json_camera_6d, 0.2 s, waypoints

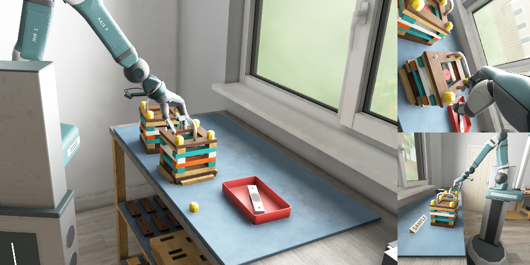R -64 -14 1350, 26 96 11, 69 -26 67, 20, tips 15 22 124, 16 71 125, 6 43 74. Base. Camera 714, 3 -92 -38
{"arm": {"position": [-0.064, -0.014, 1.350], "rotation": [-0.676, 0.094, 0.731, 0.691, -0.264, 0.673], "gripper": 0.020, "thumb": [0.015, 0.022, 0.124], "index": [0.016, 0.071, 0.125], "middle": [0.006, 0.043, 0.074]}, "base": [0.000, 0.000, 0.000]}

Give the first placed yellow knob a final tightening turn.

{"arm": {"position": [-0.063, -0.010, 1.352], "rotation": [-0.677, 0.093, 0.730, 0.692, -0.260, 0.674], "gripper": 0.020, "thumb": [0.015, 0.022, 0.124], "index": [0.015, 0.071, 0.125], "middle": [0.006, 0.043, 0.074]}, "base": [0.000, 0.000, 0.000]}
